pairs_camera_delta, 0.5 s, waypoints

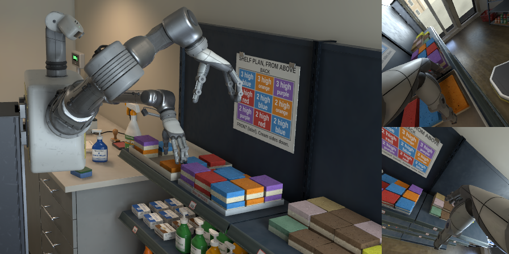R 67 -85 1613, -3 97 25, 95 -5 30, 104, tips 9 -10 133, 25 112 135, 7 113 135, -11 113 131. L -76 115 2214, -3 97 24, -49 -22 84, 104, tips 8 12 132, 25 -115 134, 6 -115 134, -11 -115 130. Base. Camera 733, 3 -97 -25

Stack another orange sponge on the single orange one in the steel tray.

R: position x=-1 y=+0 z=+0 rotation rx=+0.1 ry=+0.0 rz=+0.0 | L: position x=+0 y=+25 z=+7 rotation rx=+0.1 ry=-0.5 rz=-0.1 thumb thumb_x=+0 thumb_y=-3 thumb_z=+1 index index_x=+0 index_y=+2 index_z=+1 middle middle_x=+0 middle_y=+1 middle_z=+0 ring ring_x=+0 ring_y=+2 ring_z=+1 | base forward=+0 left=+0 turn_left=+0.0
